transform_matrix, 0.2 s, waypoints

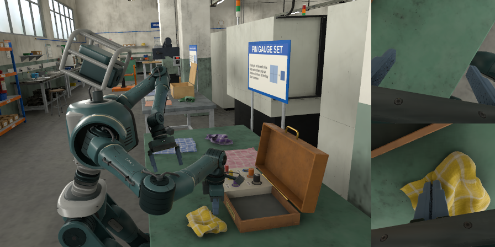R 427 -244 56, 0 7 -100, -12 -99 -7, 1. L 284 15 135, 18 -43 -88, -94 -35 -2, 109. Base. Camera 213 -1155 634, 13 96 -26, 99 -14 -5
right matrix: 0.993 -0.122 -0.001 0.427 -0.122 -0.990 0.074 -0.244 -0.009 -0.073 -0.997 0.056; gripper: 0.001
left matrix: 0.302 -0.936 0.180 0.284 -0.830 -0.351 -0.433 0.015 0.469 -0.019 -0.883 0.135; gripper: 0.109
base: 0.000 0.000 0.000

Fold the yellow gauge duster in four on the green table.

right matrix: 0.970 -0.244 -0.001 0.416 -0.241 -0.959 0.149 -0.264 -0.037 -0.144 -0.989 0.071; gripper: 0.000
left matrix: 0.302 -0.936 0.180 0.284 -0.830 -0.351 -0.433 0.015 0.468 -0.019 -0.883 0.135
